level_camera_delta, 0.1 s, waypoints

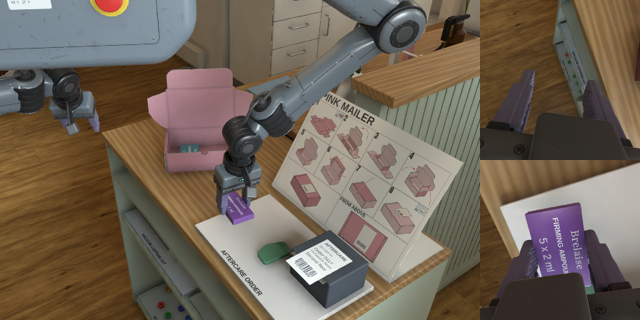R -8 715 868, -8 98 16, 89 0 46, 54. L -400 615 1058, -4 87 50, 100 0 8, 56. Base. Camera 801, 0 56 83, 100 -1 0

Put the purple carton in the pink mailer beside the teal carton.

R490460580500510500497 L500500500500500500500 B500500500
